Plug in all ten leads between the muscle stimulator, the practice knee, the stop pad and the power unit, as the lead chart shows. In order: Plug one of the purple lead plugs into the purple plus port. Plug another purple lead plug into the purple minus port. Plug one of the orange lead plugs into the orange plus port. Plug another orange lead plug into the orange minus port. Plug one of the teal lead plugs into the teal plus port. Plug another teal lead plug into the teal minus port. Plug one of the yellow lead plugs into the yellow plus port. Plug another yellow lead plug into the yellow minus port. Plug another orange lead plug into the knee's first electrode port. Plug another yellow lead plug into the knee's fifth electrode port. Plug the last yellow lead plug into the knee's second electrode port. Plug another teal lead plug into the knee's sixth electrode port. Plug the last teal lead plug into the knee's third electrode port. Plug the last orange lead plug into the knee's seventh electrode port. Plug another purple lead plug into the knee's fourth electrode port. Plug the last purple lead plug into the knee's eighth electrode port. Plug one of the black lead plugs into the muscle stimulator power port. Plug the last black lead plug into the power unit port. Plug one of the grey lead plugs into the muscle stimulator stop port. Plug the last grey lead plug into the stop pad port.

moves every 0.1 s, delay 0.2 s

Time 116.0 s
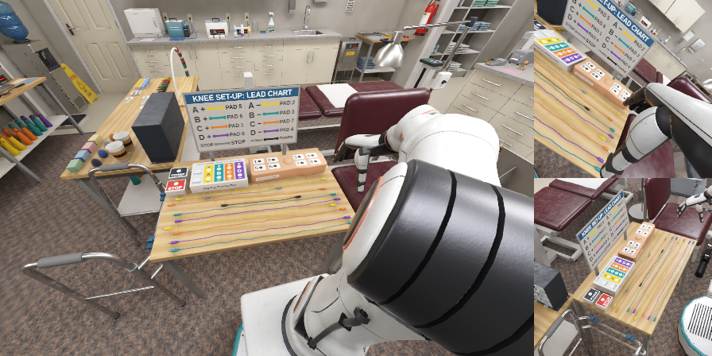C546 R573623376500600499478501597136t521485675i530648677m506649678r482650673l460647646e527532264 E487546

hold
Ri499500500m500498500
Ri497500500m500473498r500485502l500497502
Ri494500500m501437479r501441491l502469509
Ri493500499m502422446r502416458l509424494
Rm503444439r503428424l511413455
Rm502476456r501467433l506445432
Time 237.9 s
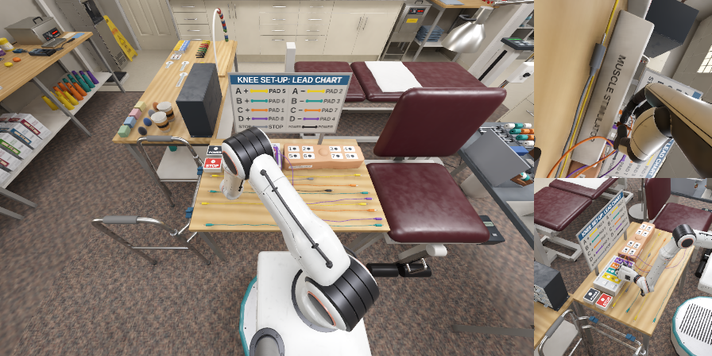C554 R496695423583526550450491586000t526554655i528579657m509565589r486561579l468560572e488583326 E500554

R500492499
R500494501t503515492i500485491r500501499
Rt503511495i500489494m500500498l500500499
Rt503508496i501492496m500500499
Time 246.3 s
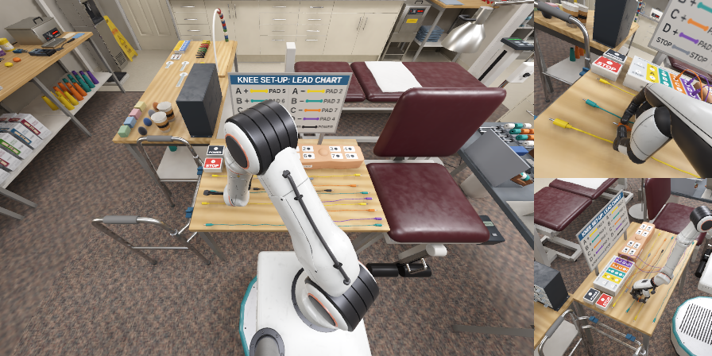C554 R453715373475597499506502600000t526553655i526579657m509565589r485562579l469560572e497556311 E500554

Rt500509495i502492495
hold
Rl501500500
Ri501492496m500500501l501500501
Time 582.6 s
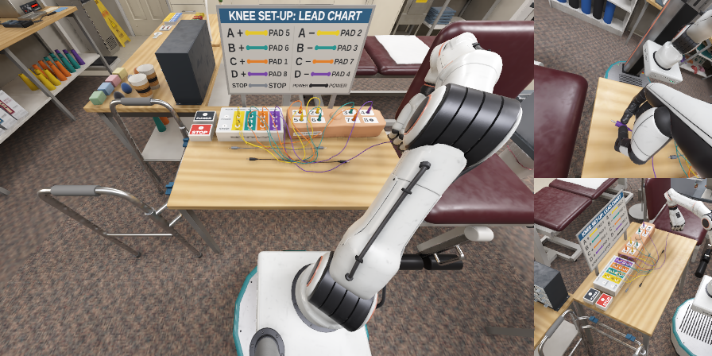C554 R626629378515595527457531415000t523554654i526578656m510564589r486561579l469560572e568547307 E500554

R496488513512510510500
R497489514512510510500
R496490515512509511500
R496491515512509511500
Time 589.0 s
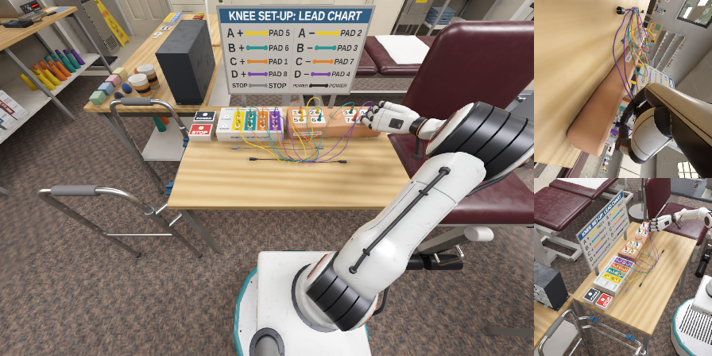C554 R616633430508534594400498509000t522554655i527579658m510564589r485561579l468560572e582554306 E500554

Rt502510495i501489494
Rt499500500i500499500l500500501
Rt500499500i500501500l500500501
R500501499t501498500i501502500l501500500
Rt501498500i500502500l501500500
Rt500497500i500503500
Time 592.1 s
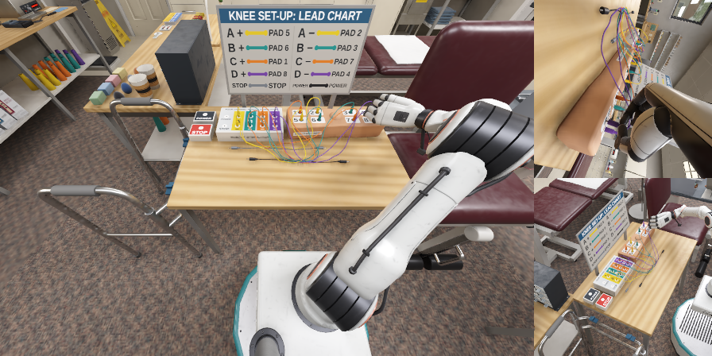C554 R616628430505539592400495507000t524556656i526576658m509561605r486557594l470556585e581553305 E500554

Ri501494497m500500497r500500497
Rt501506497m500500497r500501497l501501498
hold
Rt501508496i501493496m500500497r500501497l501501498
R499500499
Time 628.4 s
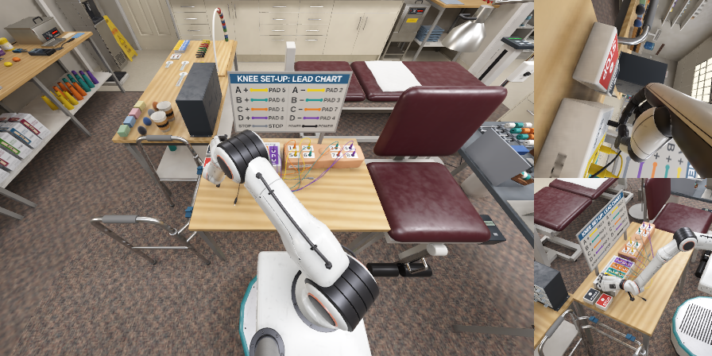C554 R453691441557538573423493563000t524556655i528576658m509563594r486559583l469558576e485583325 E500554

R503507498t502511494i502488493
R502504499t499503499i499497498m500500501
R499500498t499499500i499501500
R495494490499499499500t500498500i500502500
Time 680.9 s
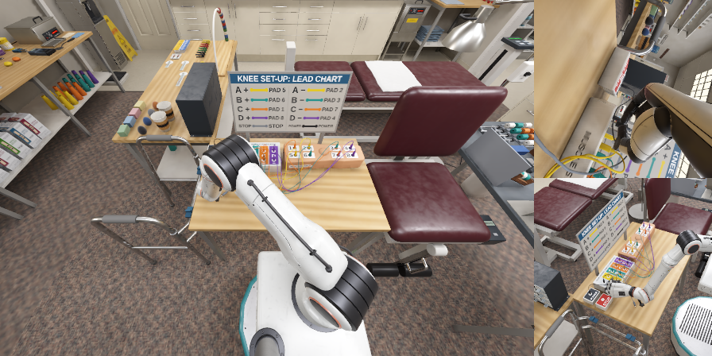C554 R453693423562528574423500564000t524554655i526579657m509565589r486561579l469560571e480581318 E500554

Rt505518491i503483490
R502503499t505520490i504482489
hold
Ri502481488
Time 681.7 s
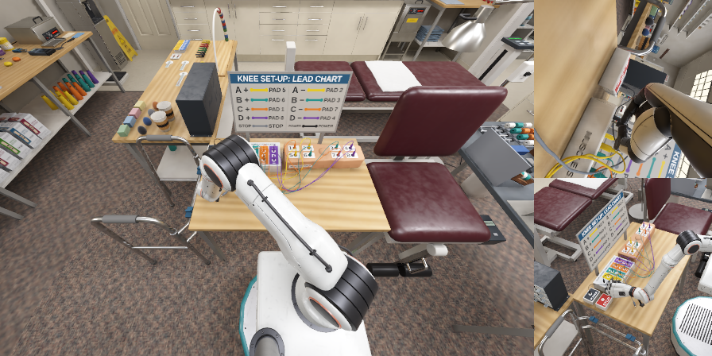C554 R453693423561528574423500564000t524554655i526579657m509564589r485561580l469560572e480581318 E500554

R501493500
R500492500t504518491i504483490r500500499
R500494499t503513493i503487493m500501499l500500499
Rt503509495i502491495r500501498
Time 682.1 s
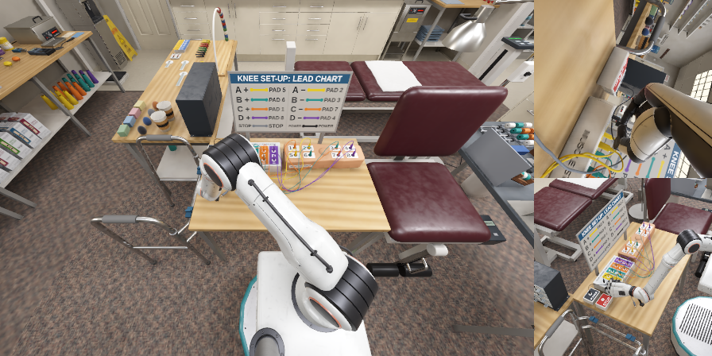C554 R454691423562528574423500564000t525554655i526579657m509564589r485561580l469560572e480580318 E500554

Rt503509496r500501499
Rt502509496l501500500
Rm500499501l501500501
hold
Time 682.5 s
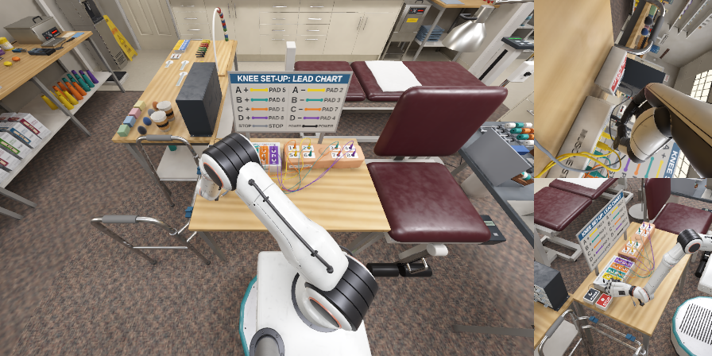C554 R453690423562528573423500564000t526554655i526579657m509565588r486562578l468560571e480579317 E500554

hold
R502500502
R503501505
R503503504
R503504502
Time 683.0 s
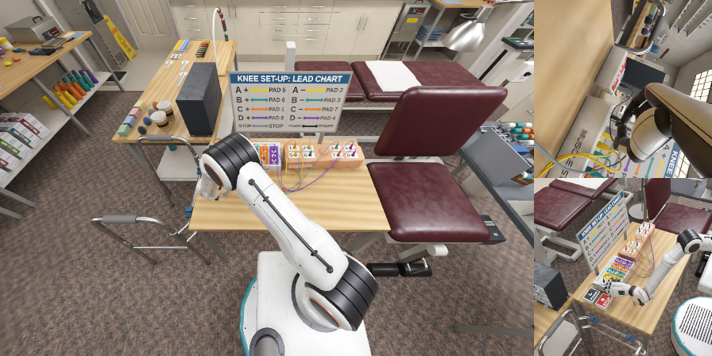C554 R454691424562528573423500564000t526554655i526579657m509564589r486562579l468560572e480580318 E500554

R502505500
R502504499
Rt502510495r500499500
R502503499t503512494i502489494
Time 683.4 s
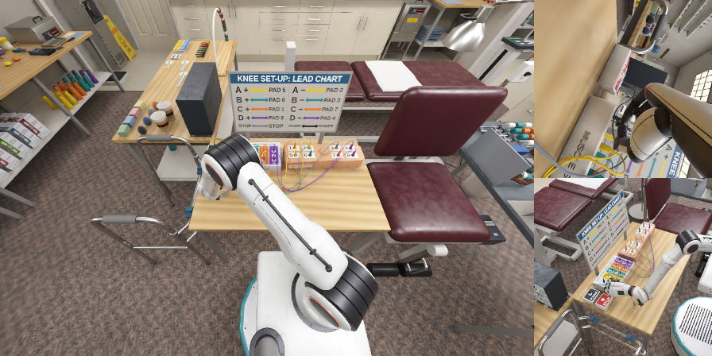C554 R454692425562528573423500564000t525554655i526579657m509564589r486562579l468560572e480581319 E500554

Rt503514493i502487493
Rt504516492i503485491
Rt504518491i503483490
Rt505520489i504482488
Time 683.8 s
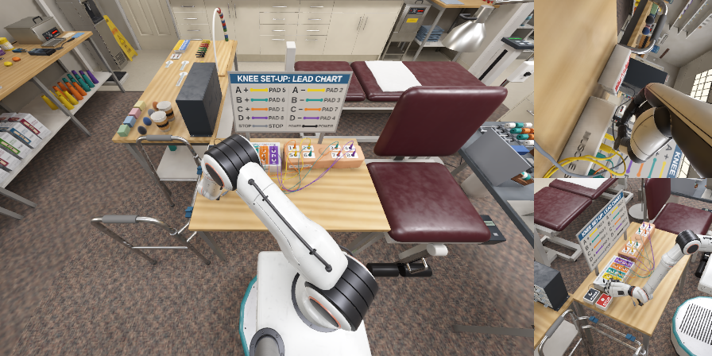C554 R454693425562528574423500564000t524554655i526579657m509564589r486561579l468560572e480582319 E500554

Ri502480487
hold
Ri502481488
hold
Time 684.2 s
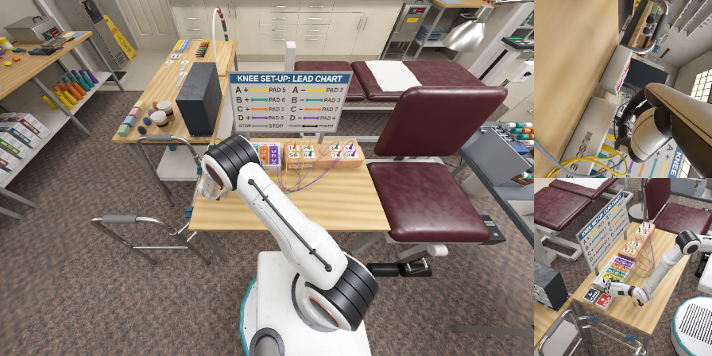C554 R454694425562529573423500564000t523555655i526579657m509564589r486561579l468560572e480582319 E500554

hold
hold
hold
hold
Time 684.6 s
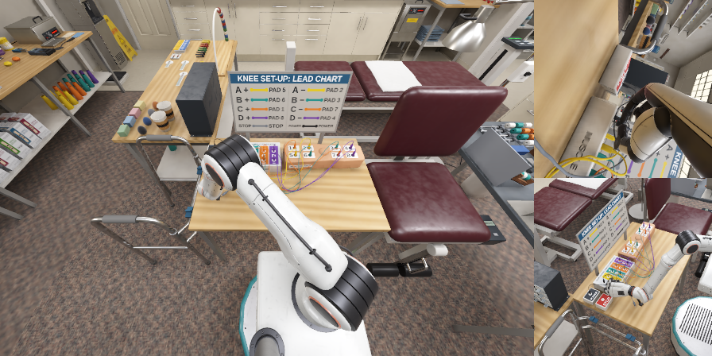C554 R454693425562528574423500564000t525555655i529579657m509564589r486561579l468560572e480582319 E500554

hold
R501500498
hold
R501501499
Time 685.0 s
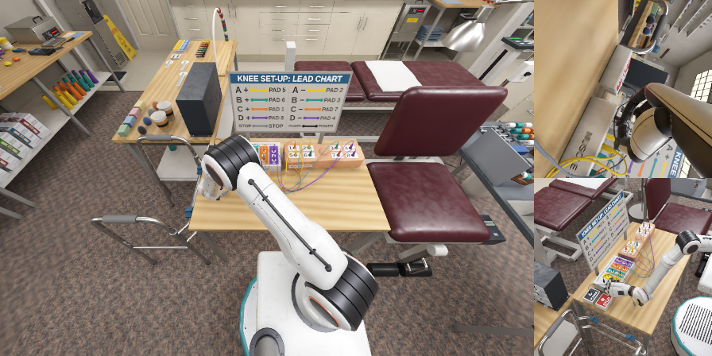C554 R454693425562528573423500564000t525555655i529579657m509564589r486561579l468560572e480582319 E500554

R502501500
R502501499
R502501498
R501502498
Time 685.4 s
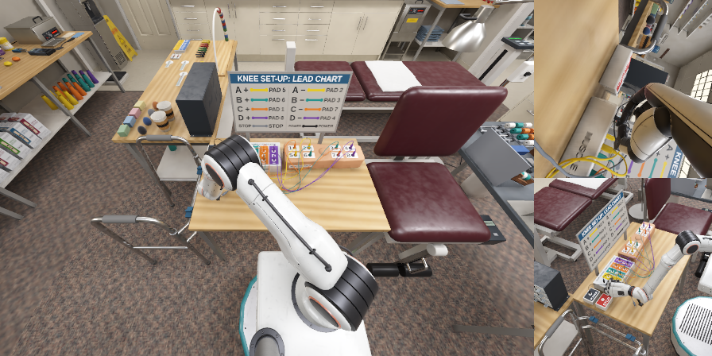C554 R454693425562528574423500564000t525555655i529579657m509564589r486561579l468560572e480582319 E500554

hold
hold
Rt506519490
hold
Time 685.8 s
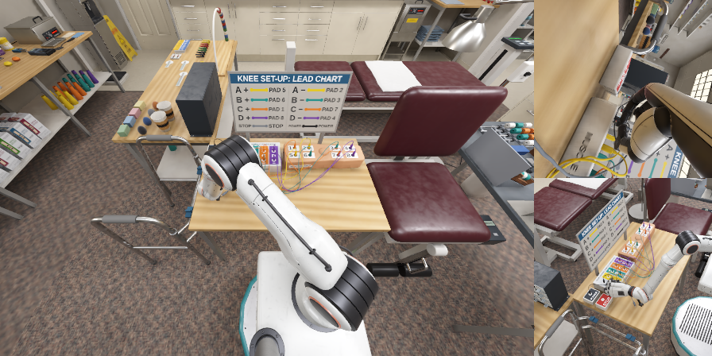C554 R454694425562528574423500564000t524555655i529579657m509564589r486561579l468560572e480582319 E500554

hold
hold
hold
R502497499
R502494499
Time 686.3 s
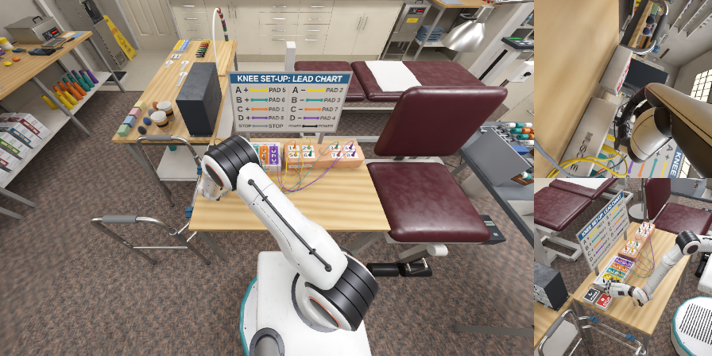C554 R454694425562528574423500564000t525555655i529579657m509564589r486561579l468560572e480582319 E500554

R501491499
R500490499t506518490i501483489
Rt506513493i500486492m500501499r500501499
R501497499t505509495i500491495l500500499
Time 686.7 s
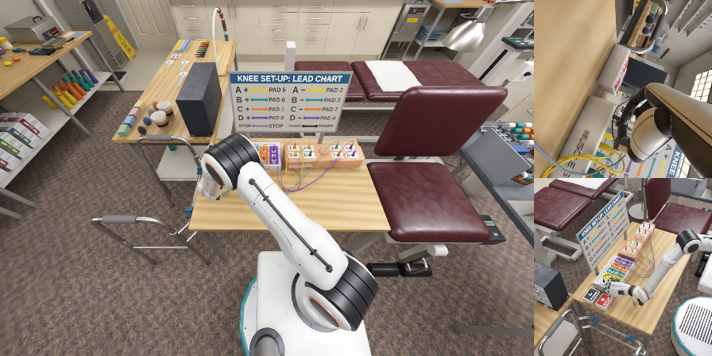C554 R454691425562528574423500564000t525555655i529579657m509564589r486561579l468560572e481581318 E500554

Ri501492496
Rt502509495l501500500
Rm500499501
hold
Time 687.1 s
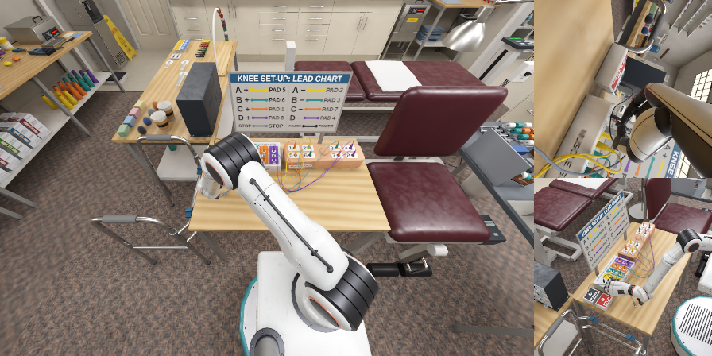C554 R454690425562528573423500564000t527554655i526579656m509565588r486562578l468560571e481580318 E500554

hold
R501500496499500499500
R500502494499500498500
R500503494499500497500
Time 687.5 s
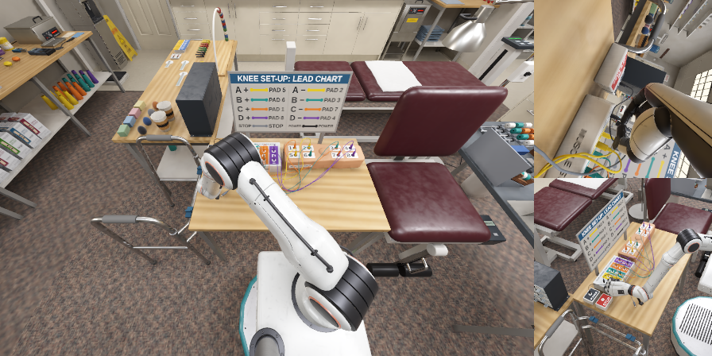C554 R454690425562528573423501564000t527554655i526579656m509564589r486562578l469560571e481580318 E500554

R500504496
R500505497
R501505498
Rt502511495i501491495r499499501
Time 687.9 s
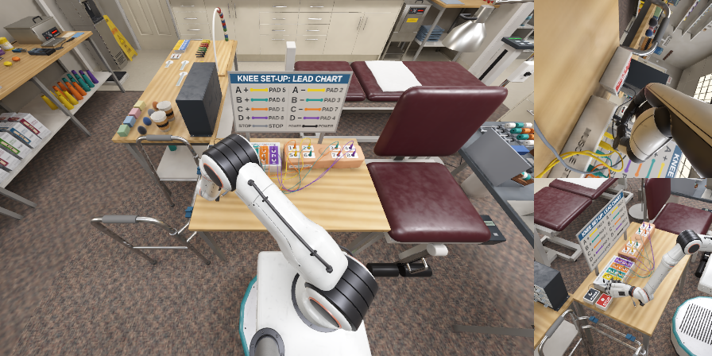C554 R454692423563527573423504564000t526554655i526579656m509564589r486562578l469560571e480580318 E500554

Rt503513494i502489494
Rt503515493i502487493
Rt504516492i503486492
Rt504518490i503484490
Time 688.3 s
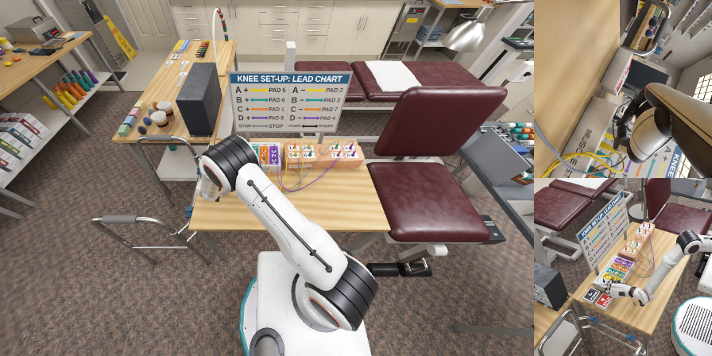C554 R454693423563527573423504564000t525554655i526579656m509564589r485561579l469560572e480581318 E500554

Rt504520489i504482489
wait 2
R502500499
R501497499
R501494500
R500491500t503518490i503484490
Rt502514493i502488493m500501499r500501499
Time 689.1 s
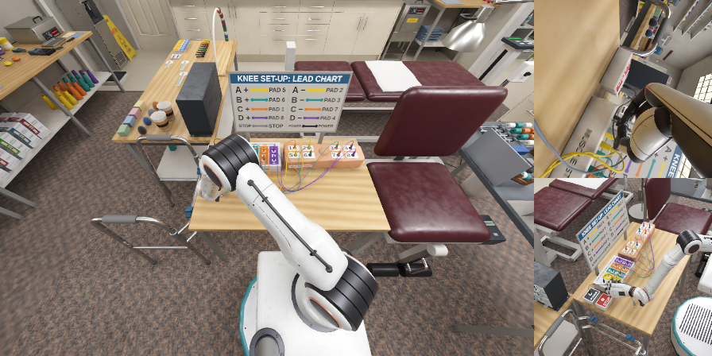C554 R454692423563528573423504564000t526554655i526579656m509564589r485561579l469560572e480580318 E500554

Rt502509496i502492496r500501498l500500499
R501499499r500501499
Rl501500500
Rm500500501l501500501
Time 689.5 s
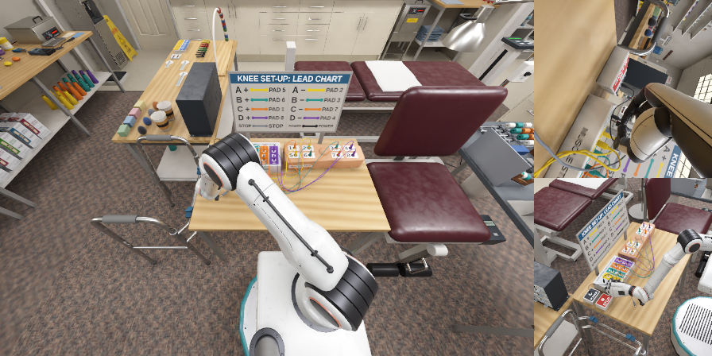C554 R454691423563528573423504564000t526554655i526579656m509565588r485562579l468560571e480579317 E500554

hold
hold
R502500501
R502501502
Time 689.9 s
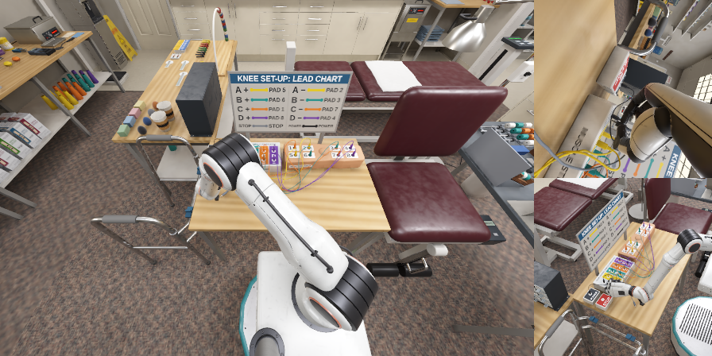C554 R454691423563528573423504564000t526554655i527579657m509565588r485562579l468560571e480579317 E500554

R502503501
R501504500
R501504500
R501503499
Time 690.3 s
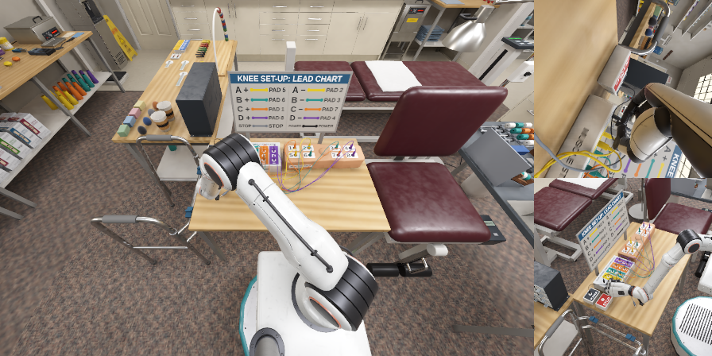C554 R454691424563528573424504564000t526554655i527579657m509565589r485562579l468560571e480580318 E500554

R501503499t501510495i501491495m500499500r500499500
Rt502512494i502488494
Rt502514492i502487492
Rt503516491i503485491
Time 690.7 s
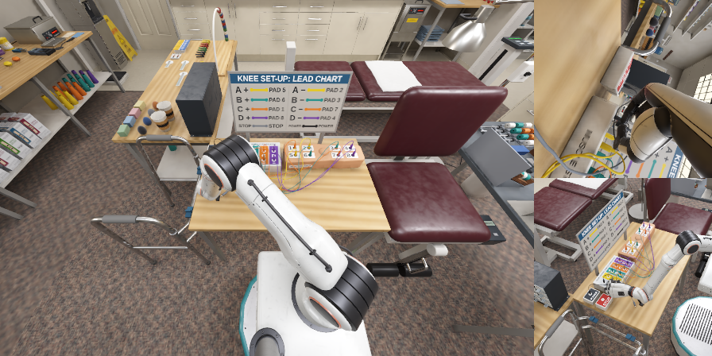C554 R454693424563527573424504564000t526554655i527579657m509565589r485562579l468560571e480582318 E500554

Rt503518490i503483490
Rt503520489i504482489
Ri503481488
hold
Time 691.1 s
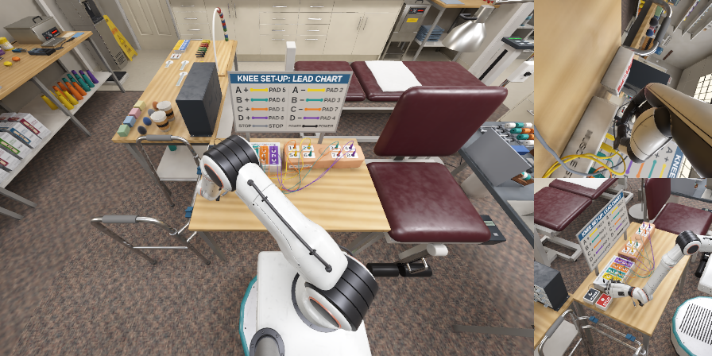C554 R454693424563527573423504564000t526554655i526579657m509564589r486561579l468560572e480582318 E500554

hold
R501499498t503515492i503485492
R501500497t502511494i502489494m500501499r500501499
R500500497t503513493i503487492
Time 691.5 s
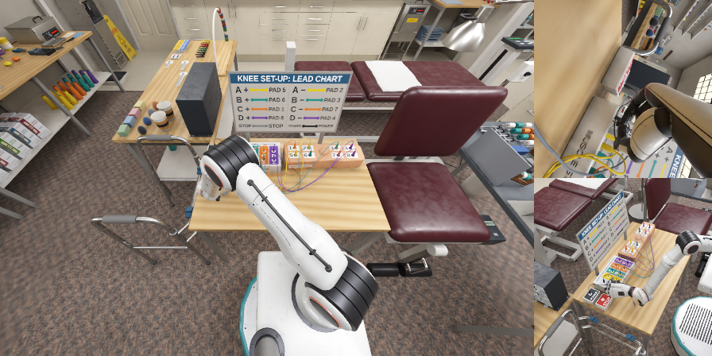C554 R454694424563527573423504564000t525555655i526579657m509564589r486561579l468560572e480582318 E500554

R500500496t503515492i503485491
R501501496t503517490i504483489m500500501
R501501496t503519489i504481488
R501501497r500499500
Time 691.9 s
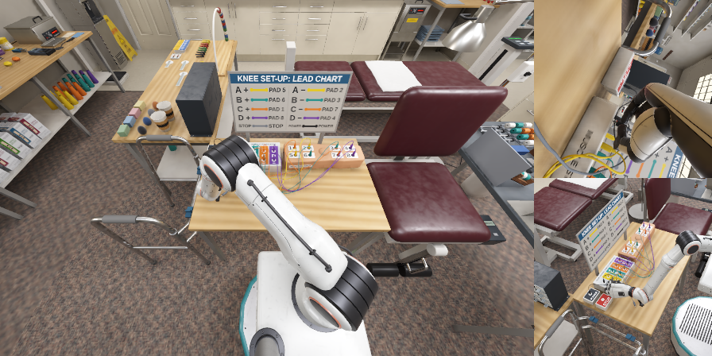C554 R454693424563527573423504564000t526554655i526580657m509565588r486562579l468560572e480582318 E500554

R501502497
hold
R501502497
hold
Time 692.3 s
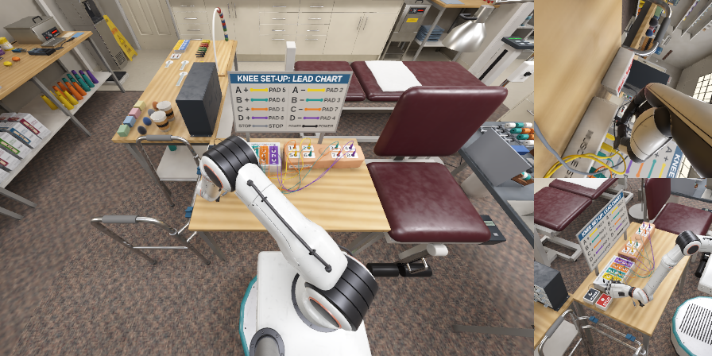C554 R454694423563527573423503564000t525555655i526580657m509565589r486561579l468560572e480582318 E500554

hold
hold
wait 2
R502494496
R502485493
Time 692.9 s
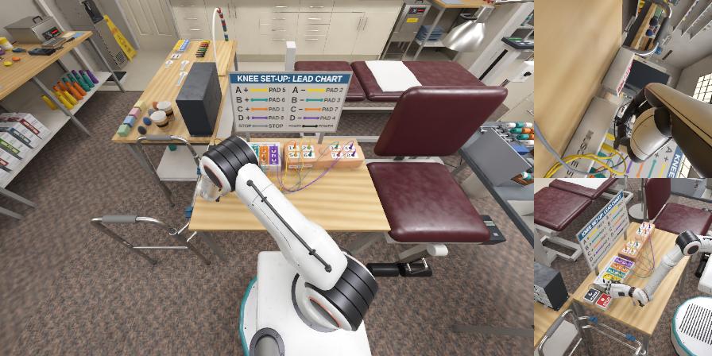C554 R454694424563527573423503564000t525555655i526580657m509565589r486561579l468560572e480582318 E500554

R504479483497501503500
R506479474494501506500
R507485471491502510500t502517491i503483490
R508491473489503512500t503519489i504481488
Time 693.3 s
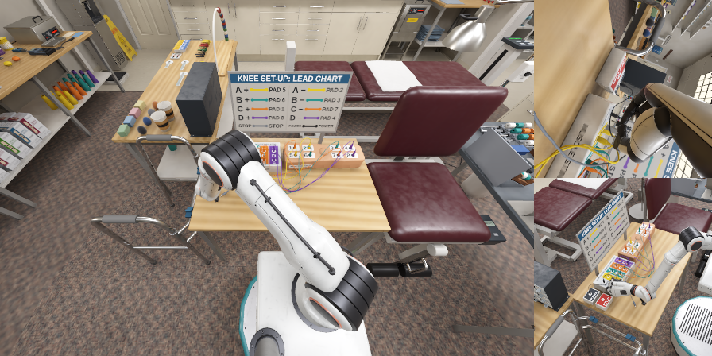C554 R455688418562531572424503564000t526554655i526579657m509565589r486561579l468560572e481576315 E500554

R508495475488503513500t502519489
R507496476487503513500
R507497477487504514500
R507498477487504514500
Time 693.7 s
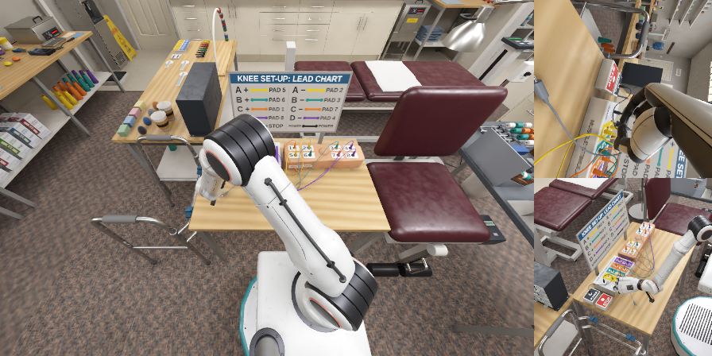C554 R457686406556553564425500566000t525554655i527579657m509565589r486561579l468560572e488561309 E500554

R508499476487503514500
R508499476487503514500
R508500477487503514500
R507501477487503514500
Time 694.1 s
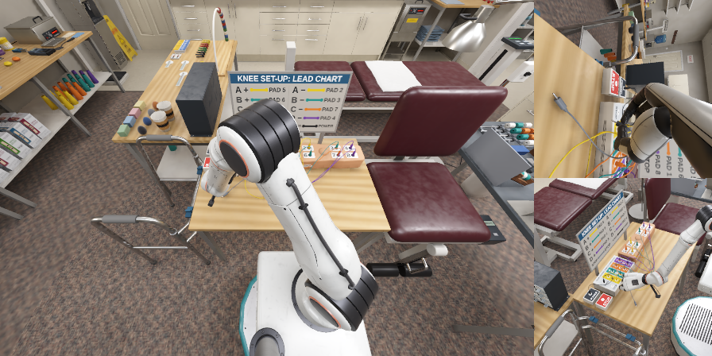C554 R459687395545574550428498569000t525554655i526579657m509565589r486561579l468560572e496551303 E500554

R507502478487503514500
R507503478487502514500
R508504479488502512500
R507505482490502511500
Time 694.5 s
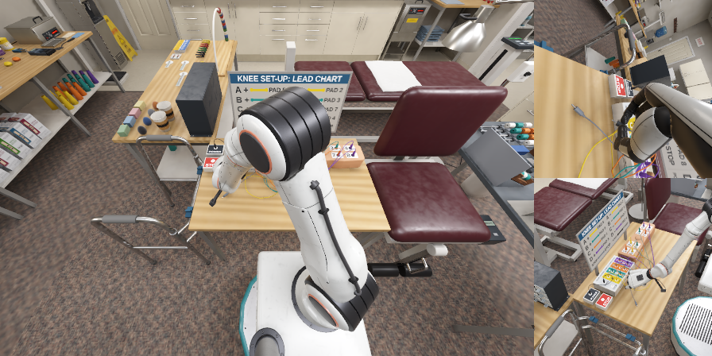C554 R461689386532588535431496572000t525554655i526579657m509565589r486561579l468560572e505544300 E500554

R506505485491502510500
R505504488492502508500
R504503490494502507500
R504504491494501506500t503517491i503483490
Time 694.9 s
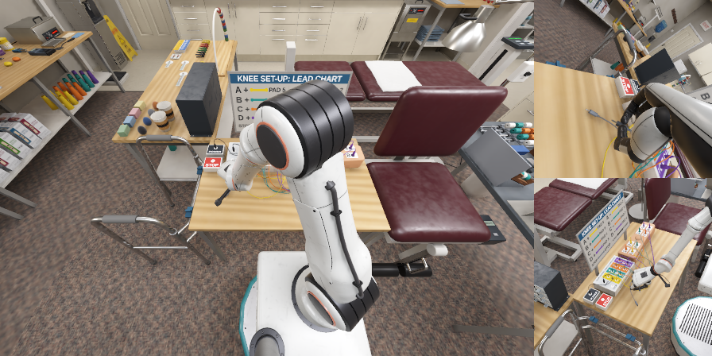C554 R462692376516597519434497575000t525554655i526579657m509565589r486561579l468560572e510542299 E500554

R504505491494501506500i503484490r500501500
R504505491495501506500t502513493i501486492m500500499
R504505492495501506500t502515491i498484490
R503506492494501506500t503511494i502488493r499500499
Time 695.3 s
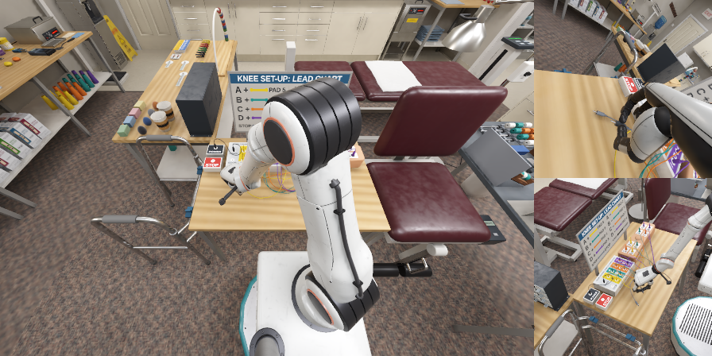C554 R463694372509599511435497576000t526555655i531579657m509565589r486561579l468560572e513541300 E500554

R503507492494502507500
R503509491494502507500t502509495i502492495
R504511491493501508500
R504514491492501509500m500500501
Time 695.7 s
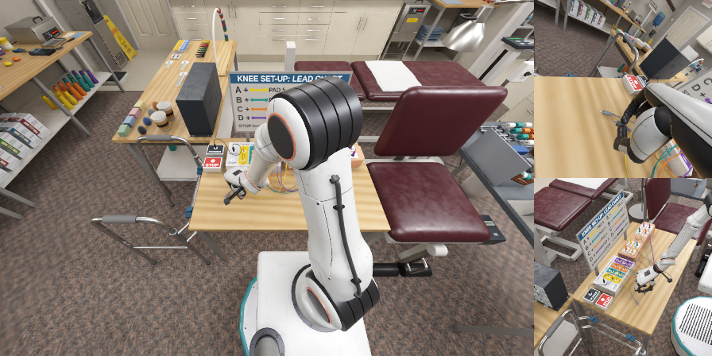C554 R464697368498600502438498578000t525554655i526579657m509565588r485562579l468560572e514542302 E500554

R504520492491502510500t502511495i502490494
R504525492491502510500t502510495
R503526494494501508500t502511495
R502524497497501505500t502513494i502488493
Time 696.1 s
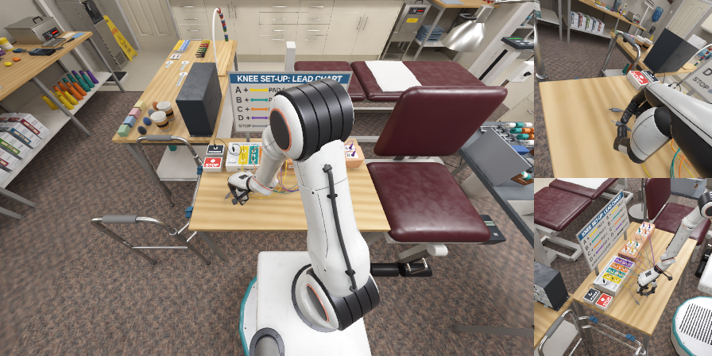C554 R464703364487599491439499579000t526554655i526579656m509565589r485562579l468560572e515546310 E500554

R502518499t502515493i502486492
R502512499t502517491i502484490
R501505499t502516492i502485491
Rt502511494i502489494m500500499
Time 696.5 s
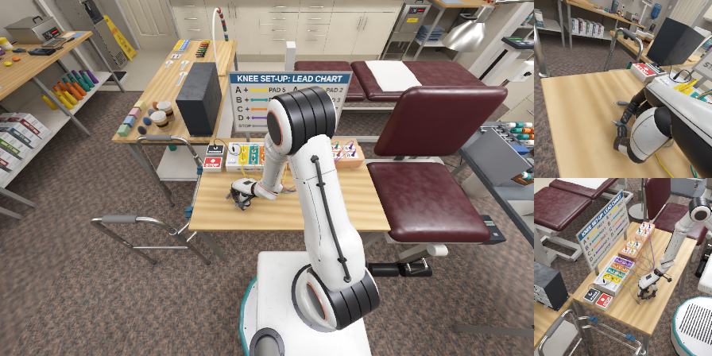C554 R464714362480597485440500580000t526554655i527579656m509565589r485562579l468560572e514554319 E500554

Rt502510495i502490495
Rt502509496i502491496
hold
Rt501509496m500500501
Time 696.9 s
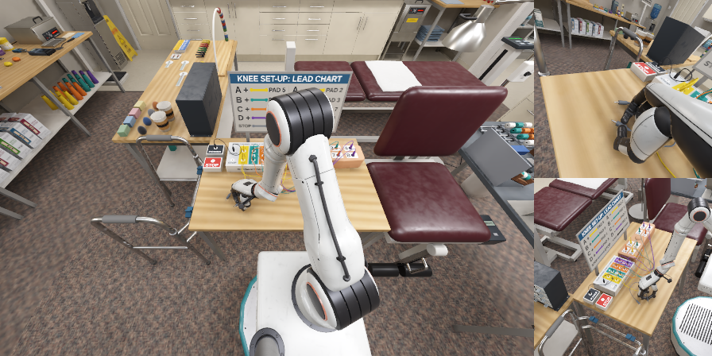C554 R464715362479597486440499580000t525554655i526579656m509565588r485562579l468560572e513556321 E500554

hold
hold
Rt501508496i501492495
Rt500504498i500496498
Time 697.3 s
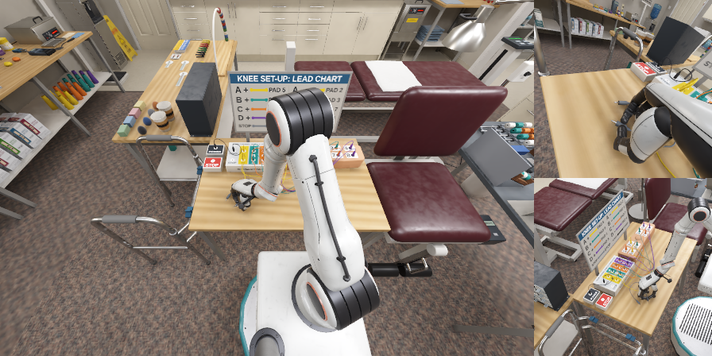C554 R464715362479597486440499580000t525554655i526579657m509565589r485562579l468560572e513555321 E500554

Rt500499500i501500500
Ri500501500
Rt500498500i500502500
Rt500498500i499503500
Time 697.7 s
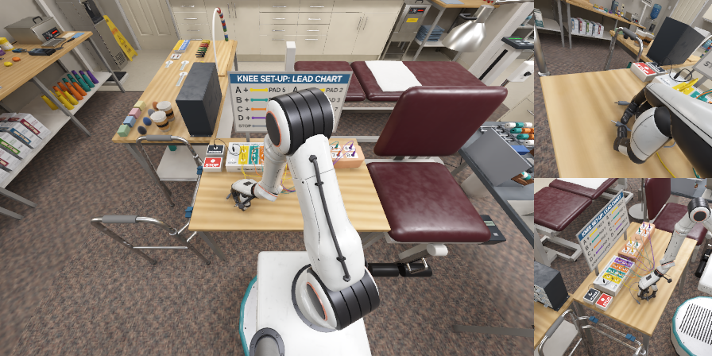C554 R464715362479597486440499580000t525553655i526580657m509565589r485562579l468560572e513555320 E500554

Rt500496500i500504500
Rt500495500i499506500m500498507r500497506l501498505
Ri499504500m500497510r500498505l502496506
Rt499498500i499502500m500497511r501497510l501498506
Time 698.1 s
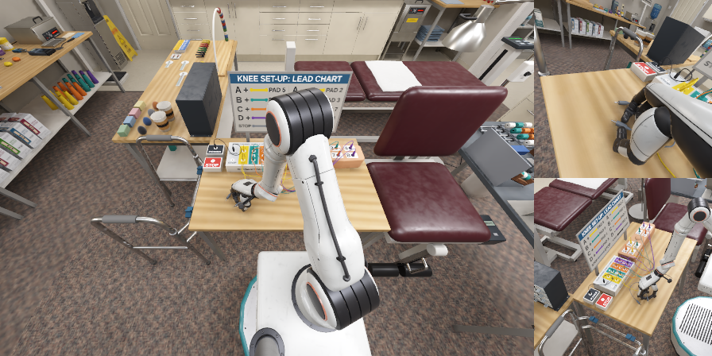C554 R464715362480597486440499580002t525551655i526583657m509565589r485562579l468560572e513556321 E500554

Rm499500508r500499506
R501493500m500500503r500500505l500500502
R501486500m500500503r500500503l500500502
R501482499i500499500m500500503r500500503l500500502
